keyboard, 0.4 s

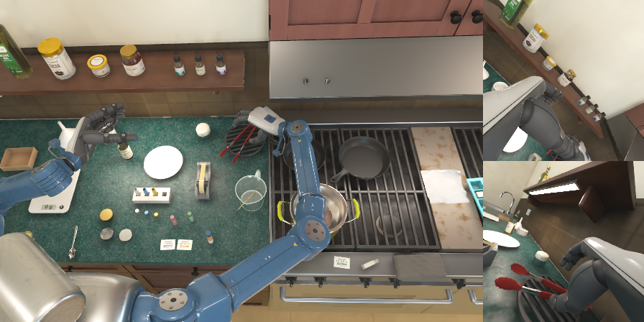R -62 1311 983, -52 81 25, -61 -56 56, 76, tips 21 17 177, 33 114 178, 9 114 178, -14 57 93, -30 55 84. L -425 937 757, 88 17 44, 46 -13 -88, 136, tips 21 15 175, 30 -148 177, 6 -149 178, -18 -150 173, -40 -147 146. Camera 1393, -5 84 54, 100 6 0

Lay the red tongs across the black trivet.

R> d11 r17 s5 x1
